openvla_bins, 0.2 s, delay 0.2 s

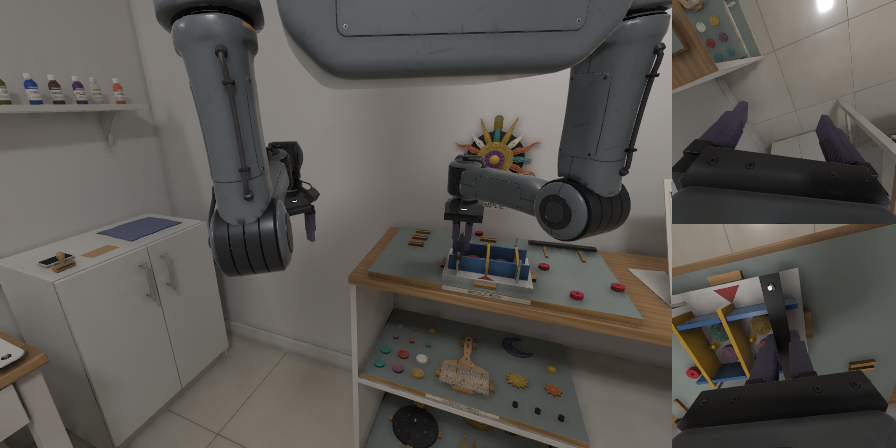R 345 56 902, 4 95 32, -90 -11 41, 19. L -109 43 819, 4 94 33, -82 22 -52, 94. Base. Camera 456, -4 -94 -33

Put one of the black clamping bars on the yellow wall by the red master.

128 127 128 128 128 128 0 128 128 128 128 128 128 255 128 128 128
